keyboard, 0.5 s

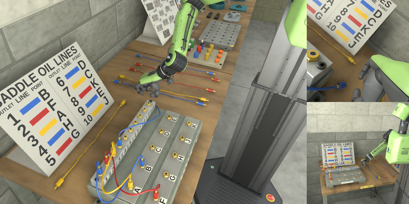R -11 669 813, -3 100 3, -96 -4 27, 14, tips 17 27 106, 17 68 108, 6 43 75, -10 40 66. Base. Camera 706, 2 65 76, 100 -3 0

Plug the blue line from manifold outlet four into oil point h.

> a1 f6 s23 q18 l3
